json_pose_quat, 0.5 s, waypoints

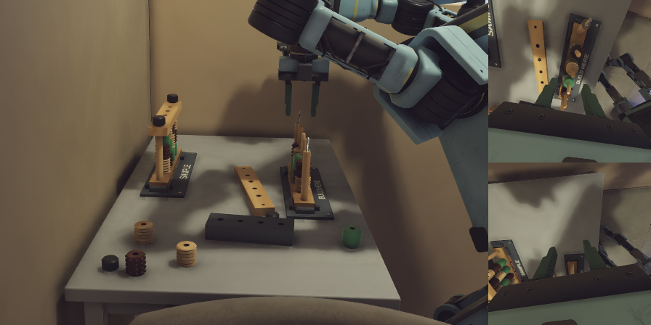R 605 -20 221, 0 1 -100, -65 -76 -1, 50. L 415 213 195, 0 0 -100, -75 -66 0, 47. Base. Camera -374 1301 504, 63 -71 -31, -74 -67 3
{"right": {"position": [0.605, -0.020, 0.221], "rotation": [0.003, -0.939, 0.344, 0.000], "gripper": 0.050}, "left": {"position": [0.415, 0.213, 0.195], "rotation": [0.000, -0.910, 0.414, -0.001], "gripper": 0.047}, "base": [0.000, 0.000, 0.000]}

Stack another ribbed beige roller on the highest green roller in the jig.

{"right": {"position": [0.606, -0.020, 0.221]}, "left": {"position": [0.423, 0.315, 0.208], "rotation": [0.001, -0.910, 0.414, 0.001], "gripper": 0.050}}
